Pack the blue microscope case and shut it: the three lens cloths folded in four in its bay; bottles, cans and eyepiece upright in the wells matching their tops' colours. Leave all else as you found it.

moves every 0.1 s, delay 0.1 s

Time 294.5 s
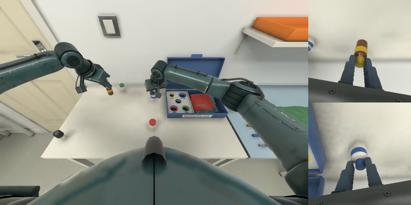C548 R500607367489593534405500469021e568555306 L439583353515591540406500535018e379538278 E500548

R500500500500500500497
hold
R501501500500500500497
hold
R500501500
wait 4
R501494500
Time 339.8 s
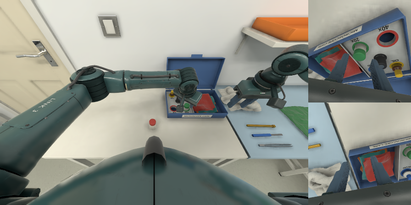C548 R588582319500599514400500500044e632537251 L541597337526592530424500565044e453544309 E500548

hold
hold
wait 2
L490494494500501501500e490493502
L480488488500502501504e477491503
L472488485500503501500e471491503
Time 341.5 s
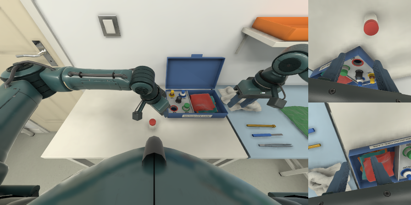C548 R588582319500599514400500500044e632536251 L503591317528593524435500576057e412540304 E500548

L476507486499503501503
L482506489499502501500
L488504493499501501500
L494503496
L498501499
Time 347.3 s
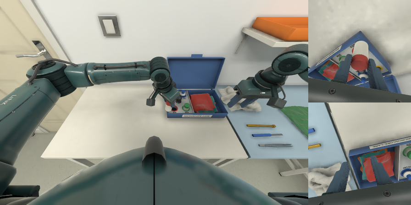C548 R588582319500599514400500500044e632537251 L520592334527594520439500579032e433541310 E500548

L517509515
L512514510e513505500
L506514505e507504500
L502511502
L500506500
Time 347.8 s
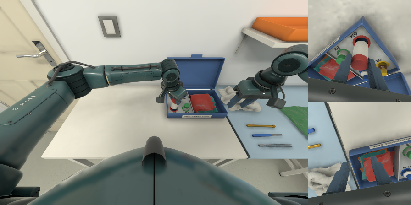C548 R588582319500599514400500500044e632537251 L527598340527594521439500579032e440543310 E500548

hold
hold
L500500500
hold
L501502500
L501504500
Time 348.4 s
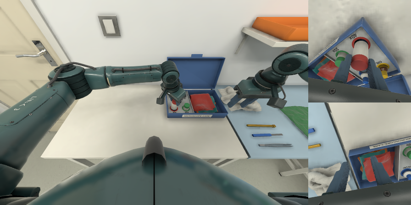C548 R588582319500599514400500500044e632537251 L527599340527594521439500579032e440544310 E500548

L501505500
L500504500
L500503500
L500502500
L500501500
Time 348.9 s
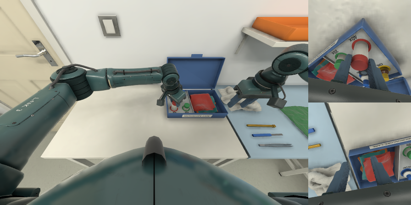C548 R588582319500599514400500500044e632537251 L527601340527594521439500579032e440545310 E500548

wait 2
L500501500
L500503500
L500504500
L500505500
L500506500
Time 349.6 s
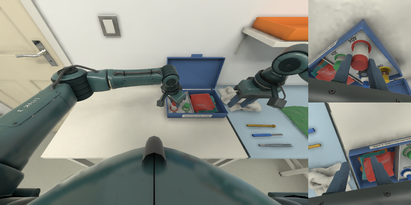C548 R588582319500599514400500500044e632537251 L527603340527594521439500579032e440546309 E500548

L500506500
L500506500
L500506500
L500505500
L500504500
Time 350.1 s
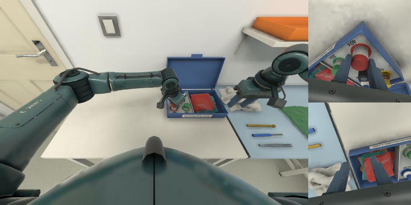C548 R588582319500599514400500500044e632537251 L527606340527594521439500579032e440548309 E500548

L500503500
L500502500
hold
hold
hold
L500500500500500500511
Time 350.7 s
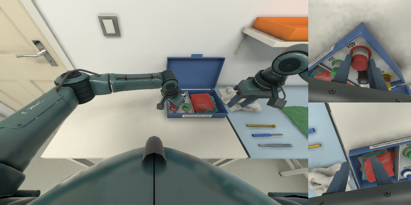C548 R588582319500599514400500500044e632537251 L527607340527594521439500579032e441548309 E500548

hold
hold
hold
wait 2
L498495499
L496488497
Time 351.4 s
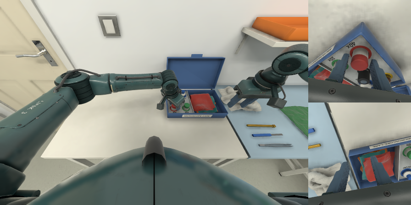C548 R588582319500599514400500500044e632537251 L527607340527594521439500579043e440548309 E500548

L493478495500500500503
L490468493e488481502
L483468492500498500500
L474476492499495501500
L465485493497493502506
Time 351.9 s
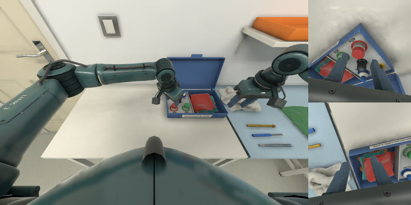C548 R588582319500599514400500500044e632537251 L519593336526594521436500577046e432540309 E500548

L461489493496492502500
L460491493497492502504
L460491493497491502500e467490491
L460491493497491502503
L459491492496491502500
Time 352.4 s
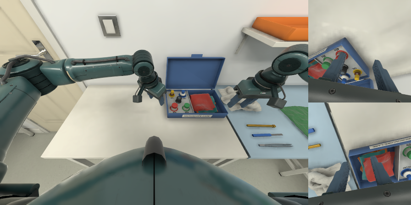C548 R588582319500599514400500500044e632537251 L496587332519596519424502564059e414536305 E500548

L459491493496491502503
L460491493497491502500
L460491493497491502504
L460491493497491502500
L462492494497492502500
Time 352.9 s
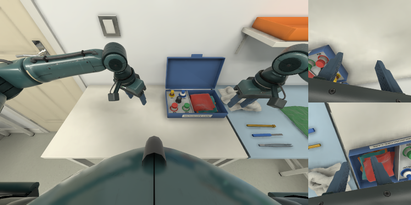C548 R588582319500599514400500500044e632537251 L476582328514598517415503552066e397534296 E500548

L466493494497493502500
L473494495497494501504e483493485
L480495497498495501500
L488497498
L495499499
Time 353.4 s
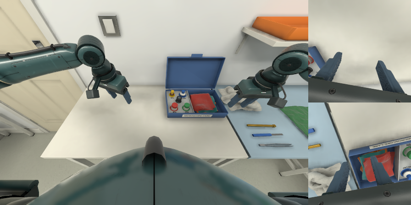C548 R588581319500599514400500500044e632537251 L463579326510598514410503543070e389532289 E500548

hold
hold
R498497504501497499500
R495494508501493497500
R492491513502490496500
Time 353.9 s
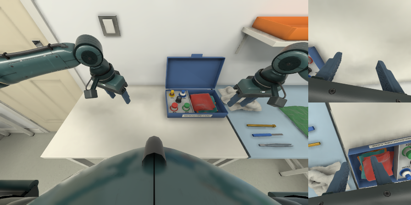C548 R586580321501599515400502494044e631537254 L463579326510598514410503543070e388532289 E500548

R490488517503487495497
R489486518503486495500
R488486519503485495500
R488487519504485495500
R489487519504485495500
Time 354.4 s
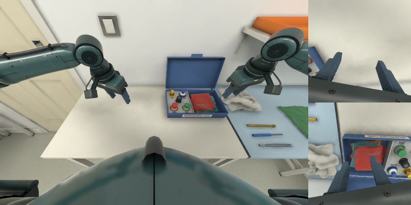C548 R581573330505598521405511470041e627537265 L463579326510598514410503543070e388532289 E500548

R489487518503486495500
R489487518503486495497
R488487518503485495500 L499500500
R489486519503485495500
R489486519503486495500
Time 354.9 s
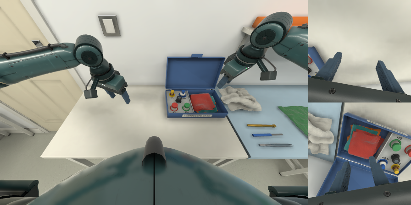C548 R575566340508596528418522447038e622536275 L462579326510598514410503543070e388532289 E500548

R489487518504486495500
R489488519504485495500
R489488519503485495497e489493513
R489489521503486495500e490492512
R490490523504486495500
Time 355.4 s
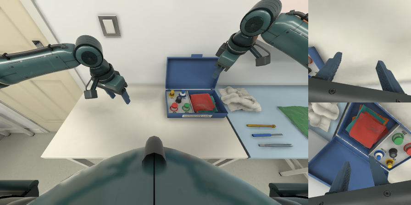C548 R569560351508593535438532429035e616533282 L462579326510598514410503543070e388532289 E500548

R491493525503485495500
R492494527503485495500
R492496529504486495500
R492496530504486496500
R493497530504485495497
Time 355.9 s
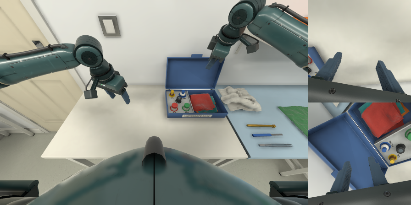C548 R564556366506590542463541417035e609532290 L462579326510598514410503543070e388532289 E500548

R493497530503485495500
R493497530503485495500
R493496529504486495500
R493497526504487496500
R494498523503489496500
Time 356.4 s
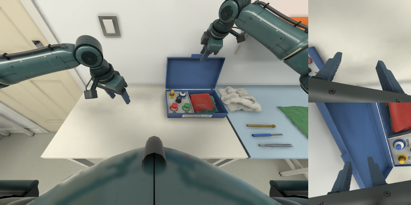C548 R561555381502588548490548413032e601531296 L462579326510598514410503543070e388532289 E500548

R496498518502492497500
R497498512502494498500
R499499506
R500500502
hold
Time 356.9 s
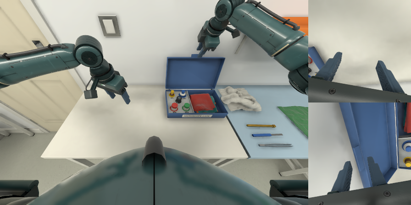C548 R559554387500587550499550413032e597530299 L462579326510598514410503543070e388532289 E500548

hold
R500503501
R500506502
R500509503
R500511503e501501499
R500512504
